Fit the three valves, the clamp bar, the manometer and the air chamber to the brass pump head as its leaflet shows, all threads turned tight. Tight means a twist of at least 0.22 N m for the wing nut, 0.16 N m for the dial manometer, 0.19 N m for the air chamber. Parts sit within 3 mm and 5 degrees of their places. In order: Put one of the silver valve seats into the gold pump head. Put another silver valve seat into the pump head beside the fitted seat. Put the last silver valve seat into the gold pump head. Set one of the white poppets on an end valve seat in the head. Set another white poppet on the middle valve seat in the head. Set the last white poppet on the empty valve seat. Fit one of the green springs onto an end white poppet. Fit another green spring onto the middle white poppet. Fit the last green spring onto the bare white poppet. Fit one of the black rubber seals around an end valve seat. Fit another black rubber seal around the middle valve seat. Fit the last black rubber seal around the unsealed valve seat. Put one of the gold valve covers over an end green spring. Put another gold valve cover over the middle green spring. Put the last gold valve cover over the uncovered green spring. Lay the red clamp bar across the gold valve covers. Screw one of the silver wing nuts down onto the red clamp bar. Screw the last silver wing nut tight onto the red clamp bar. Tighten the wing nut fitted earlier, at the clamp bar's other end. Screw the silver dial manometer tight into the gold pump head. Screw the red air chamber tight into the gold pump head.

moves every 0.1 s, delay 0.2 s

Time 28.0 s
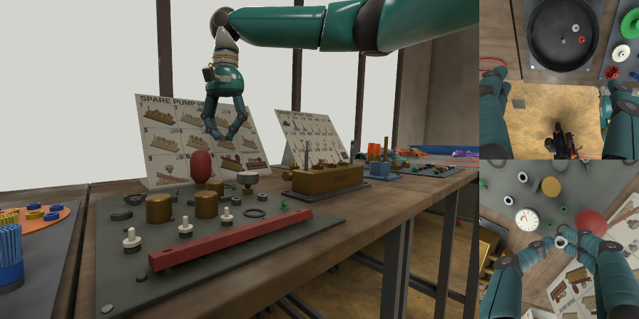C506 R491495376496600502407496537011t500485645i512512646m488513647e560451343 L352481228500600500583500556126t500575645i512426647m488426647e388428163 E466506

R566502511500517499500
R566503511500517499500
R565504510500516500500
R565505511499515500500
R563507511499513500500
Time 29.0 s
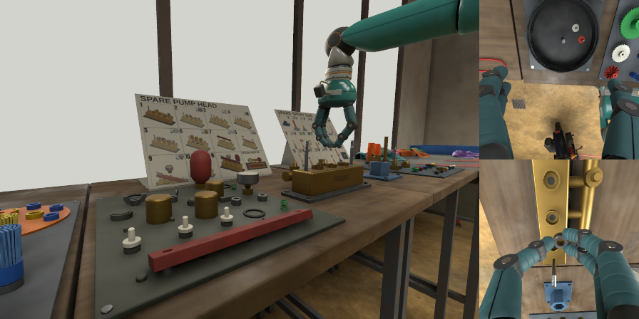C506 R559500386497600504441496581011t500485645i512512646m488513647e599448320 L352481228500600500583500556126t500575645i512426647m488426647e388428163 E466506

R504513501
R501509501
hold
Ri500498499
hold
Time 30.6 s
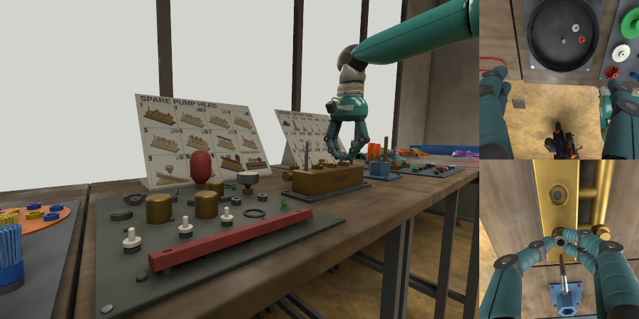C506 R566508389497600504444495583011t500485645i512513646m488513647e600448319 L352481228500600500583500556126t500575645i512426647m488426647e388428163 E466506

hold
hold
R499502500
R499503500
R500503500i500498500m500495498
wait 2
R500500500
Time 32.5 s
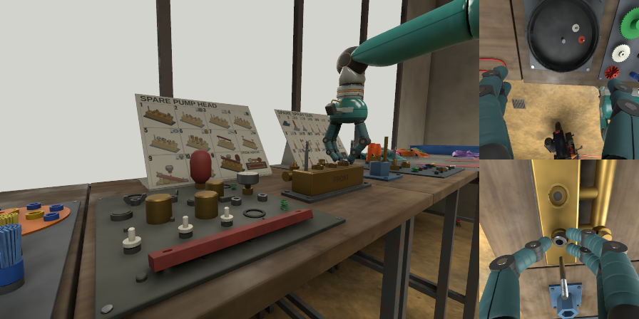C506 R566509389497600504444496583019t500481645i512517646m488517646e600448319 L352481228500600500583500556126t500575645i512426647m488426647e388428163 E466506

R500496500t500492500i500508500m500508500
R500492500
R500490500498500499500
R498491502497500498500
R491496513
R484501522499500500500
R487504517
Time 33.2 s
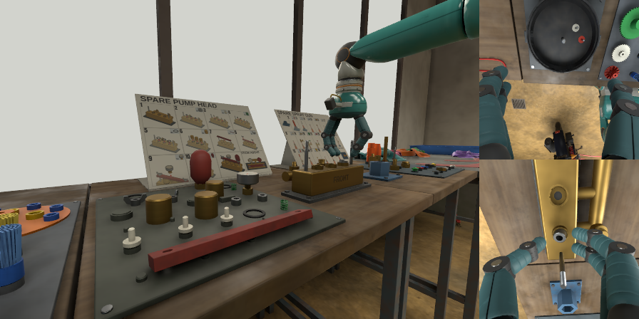C506 R565506389499600501444498583034t500474645i512525646m488525647e599449321 L352481228500600500583500556126t500575645i512426647m488426647e388428163 E466506

R495505507
R500504501
R501504500
hold
hold
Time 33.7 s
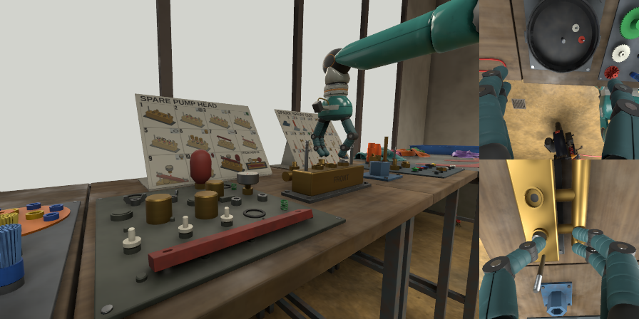C506 R561507395499600500444499583035t500474645i512525647m488525647e593452327 L352481228500600500583500556126t500575645i512426647m488426647e388428163 E466506

hold
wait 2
R500501500
R499501500
R499501500
R499501500
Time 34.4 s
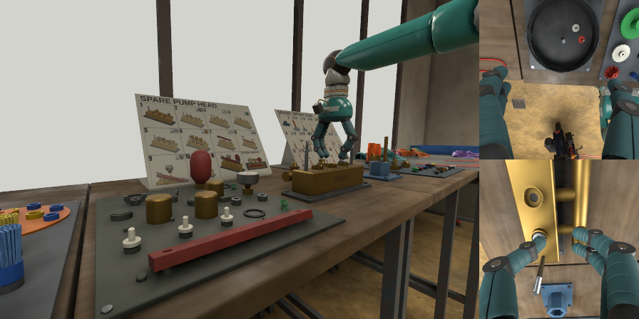C506 R561508395499600501444499583035t500474645i512525647m488525647e593452327 L352481228500600500583500556126t500575645i512426647m488426647e388428163 E466506

R499501501
R498501501
R498501501
hold
R499501501
hold
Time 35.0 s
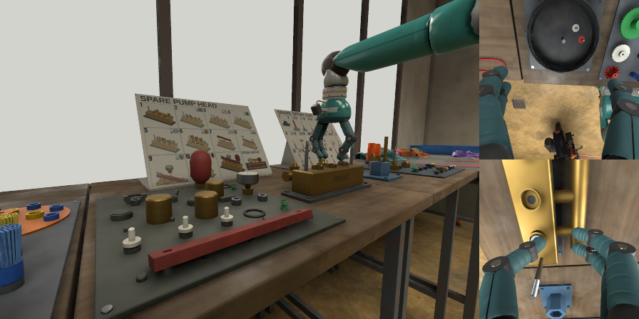C506 R560508396499600500444499583035t500474645i512525646m488525647e592452328 L352481228500600500583500556126t500575645i512426647m488426647e388428163 E466506

R499501501
R499501500
hold
R500502500
R501501500
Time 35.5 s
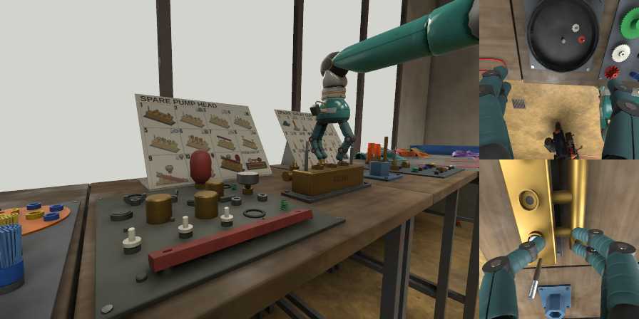C506 R560509396499600501444499583035t500473645i512525647m488525646e592452328 L352481228500600500583500556126t500575645i512426647m488426647e388428163 E466506

R502501499
R502501499t500500501
R502501499
R502501499
hold
hold
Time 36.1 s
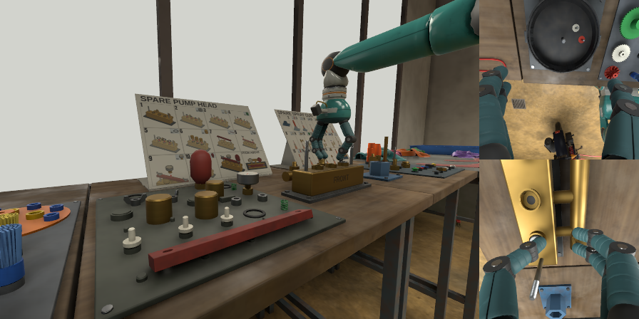C506 R560509396499600501444499583034t500475645i512525647m488525646e593452328 L352481228500600500583500556126t500575645i512426647m488426647e388428163 E466506

hold
R511496488
R520492477t500498500
R516490481t500499500
R505492493
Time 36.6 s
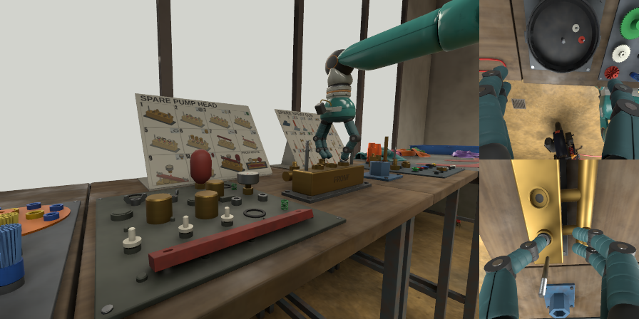C506 R564508392499600500444499583034t500474646i512525647m488525646e594451326 L352481228500600500583500556126t500575645i512426647m488426647e388428163 E466506

hold
hold
R500499500
hold
hold
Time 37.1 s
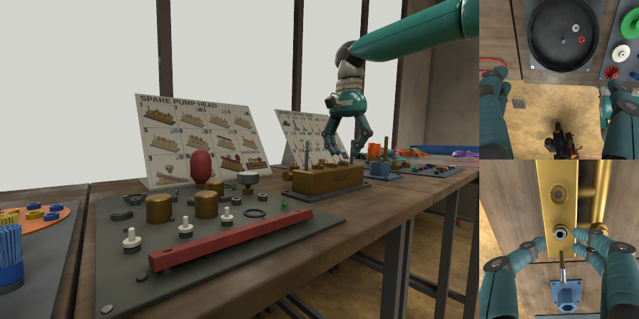C506 R566505389499600501444499583035t500473646i512525646m488525646e599448321 L352481228500600500583500556126t500575645i512426647m488426647e388428163 E466506

hold
R500492500500499500500
R499484499500498500500
R492478496500495500500
R483477490500491500500
R470480483500485500500
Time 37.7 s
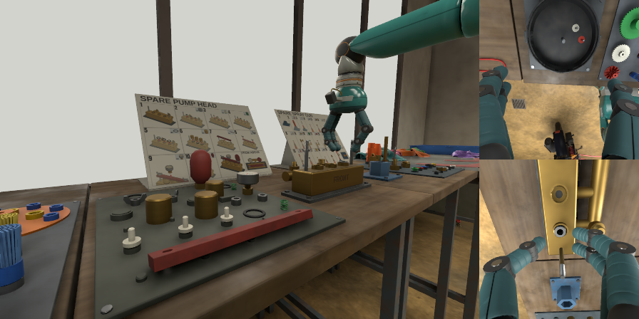C506 R566501389499600501443499582035t500473646i512525646m488525646e598448321 L352481228500600500583500556126t500575645i512426647m488426647e388428163 E466506

R459484476501480500500t500504500i500496500m500497500
R449489470501475500500t500506498i500496499m500497499
R443494466500471501500t500503500i500497500m500497500
R441500465500468501500t500506498i500496499m500496499
R441505466500467501500t500511497i500492498m500492498
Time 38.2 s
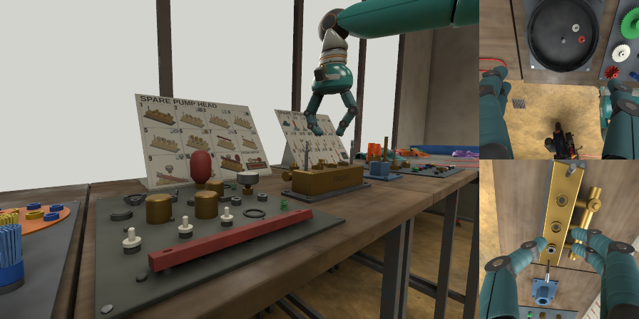C506 R548492379499600502421498561030t500476646i512523646m488524646e597447322 L352481228500600500583500556126t500575645i512426647m488426647e388428163 E466506

R444513468500469501500t500502500i500499500m500499500e478505519
R449520470500471501500t500496501i500502501m500502501
R459529475500476501500t500493502
R470536482499481500500
R483537490499486500500
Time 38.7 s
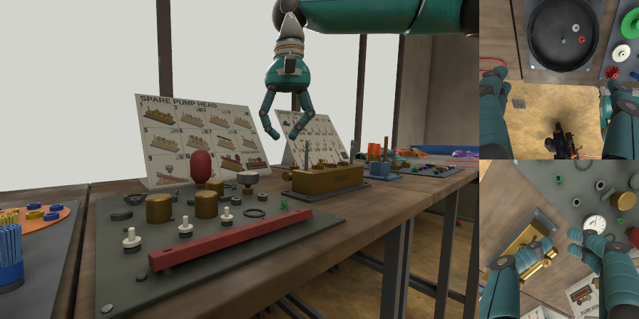C506 R518496361497600502400497507021t500482644i512519646m488520646e587450331 L352481228500600500583500556126t500575645i512426647m488426647e388428163 E466506

R492533496500491501500
R497523499500496501500
R499514499
R500507500
hold
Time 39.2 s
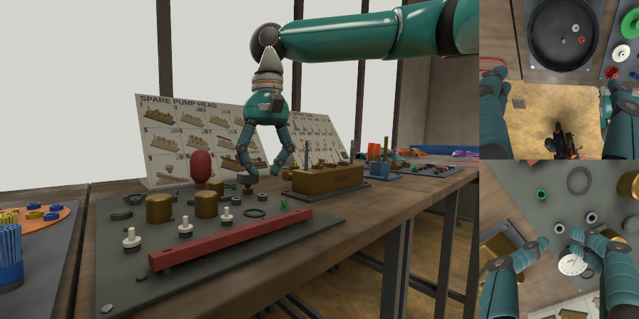C506 R508513355497600500401497484027t500478645i512521646m488522646e583455335 L352481228500600500583500556126t500575645i512426647m488426647e388428163 E466506

hold
hold
R500506500t500501500i500499500m500499500
R501513500t500504499i500497499m500497499
R501518500499500500500t500501500i500499500m500499500
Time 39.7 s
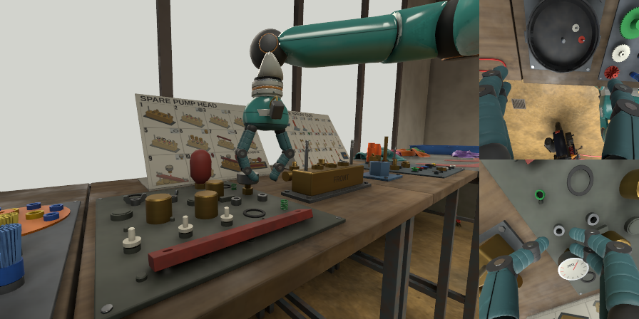C506 R508515356496600500401496484027t500478645i512521646m488522646e583456335 L352481228500600500583500556126t500575645i512426647m488426647e388428163 E466506

R500519501t500503499i500497499m500497499
R500516501t500500501i500500501m500500501
R500510500t500503499i500497499m500498499
Rt500499501i500500501m500500501
R500501500
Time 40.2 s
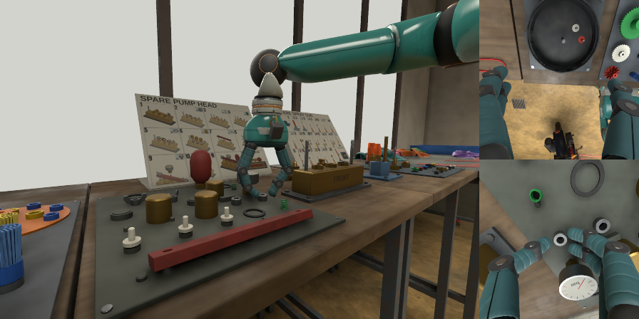C506 R509524356496600499401496484022t500480645i512519646m488520646e583458336 L352481228500600500583500556126t500575645i512426647m488426647e388428163 E466506

Rt500502501i500497501m500498501
Rt500504500i500495500m500495500
Rt500505500i500494500m500495500
Rt500505500i500494500m500495500
Rt500500501i500497500m500495500
Rt500499500i500500499m500495500
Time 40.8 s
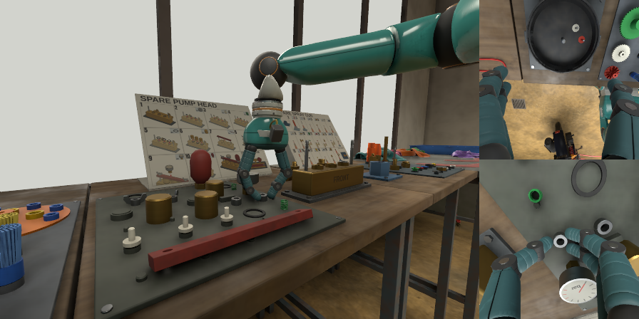C506 R509525356496600499401496484015t500483645i512515647m488516647e583459336 L352481228500600500583500556126t500575645i512426647m488426647e388428163 E466506

Rt500503499i500497499m500498499
Rt500508497i500495498m500498498
Rt500507497m500500499
Rt500506498m500498499
hold
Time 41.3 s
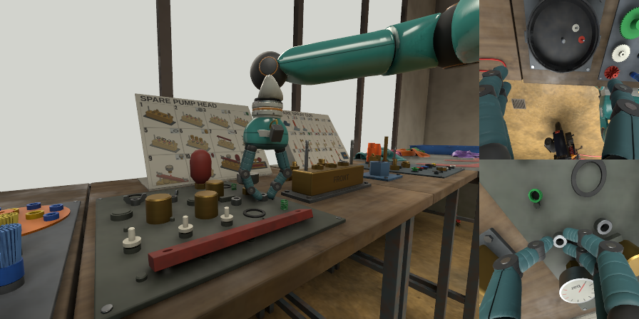C506 R509524356496600499401496484011t500485646i512513647m488512646e583459336 L352481228500600500583500556126t500575645i512426647m488426647e388428163 E466506

Rm500497499
hold
R500499500
R500493500
R500485500
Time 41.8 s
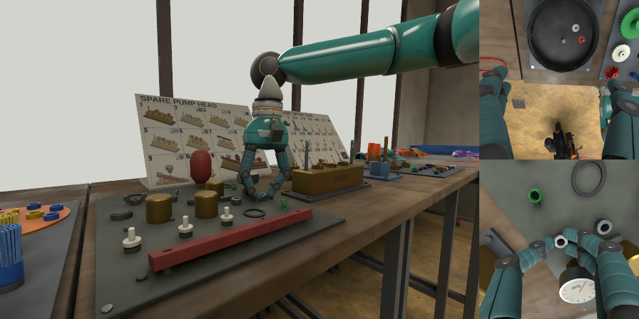C506 R509524356496600499401496484010t500486645i512513647m488513646e583459336 L352481228500600500583500556126t500575645i512426647m488426647e388428163 E466506

R501475500500501500500i500495498m500496499
R501465500500504500500t500506498e501488497
R504456503500510500500e501485496
R509451506500517499500
R518454510500521499500
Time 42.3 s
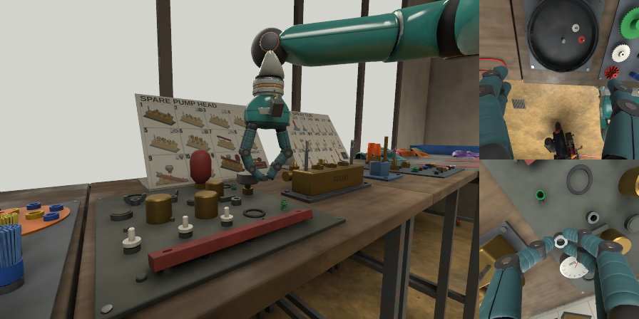C506 R509512356496600500401496488010t500486645i512513647m488513646e583456335 L352481228500600500583500556126t500575645i512426647m488426647e388428163 E466506

R525461514500523500500i500494498
R534471518500525500500
R541479522500527500500
R548489527500529500500
R552498529500531500500
